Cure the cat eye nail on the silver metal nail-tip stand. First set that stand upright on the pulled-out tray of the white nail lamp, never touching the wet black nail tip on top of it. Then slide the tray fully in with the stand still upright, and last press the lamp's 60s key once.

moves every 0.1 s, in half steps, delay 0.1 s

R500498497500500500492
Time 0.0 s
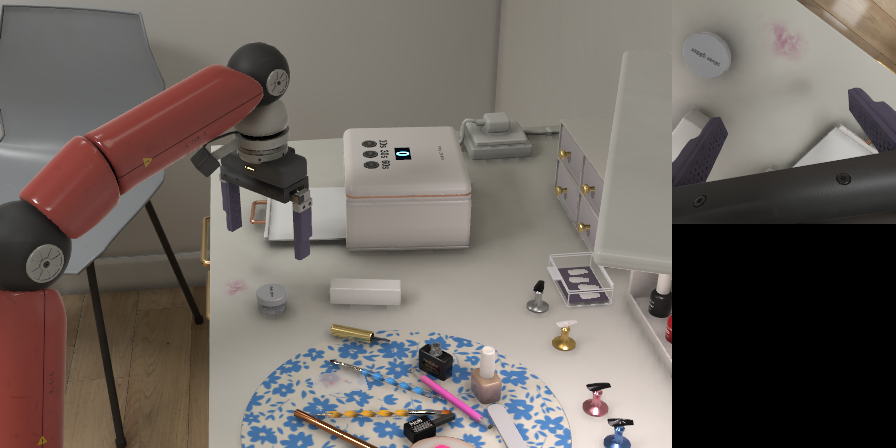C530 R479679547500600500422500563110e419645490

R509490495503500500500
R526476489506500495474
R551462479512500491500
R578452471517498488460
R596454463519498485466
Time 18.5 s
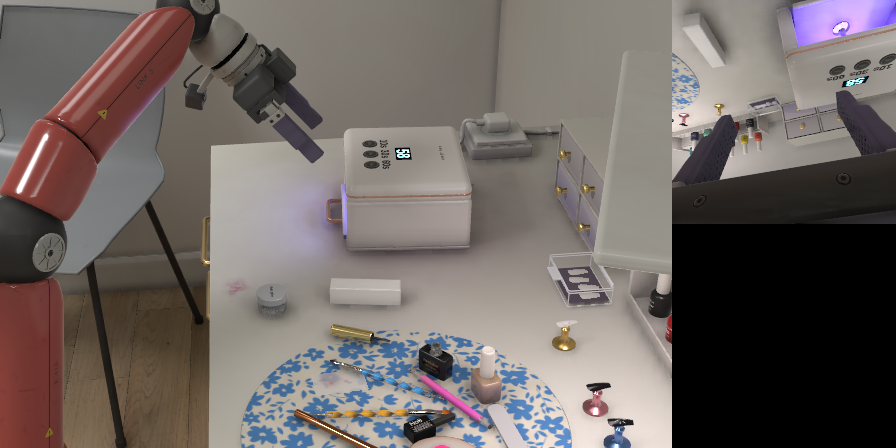C530 R496647558564576502497500600090e417646493

hold
hold
hold
hold
hold
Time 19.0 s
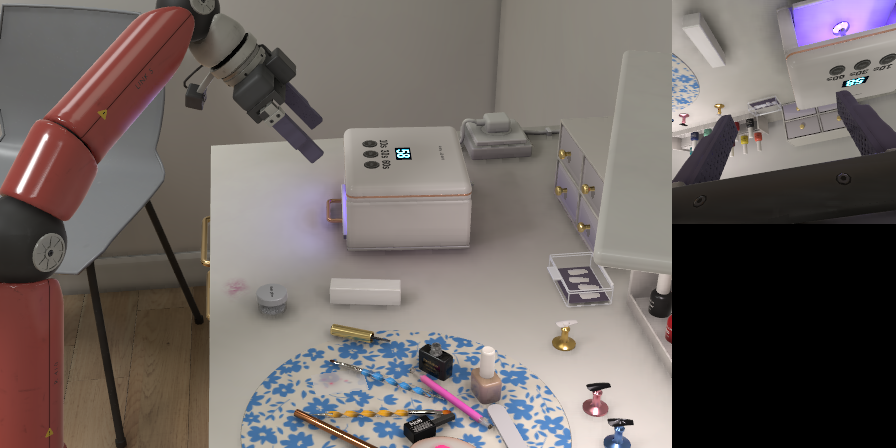C530 R496647558564576502497500600090e417646493

done
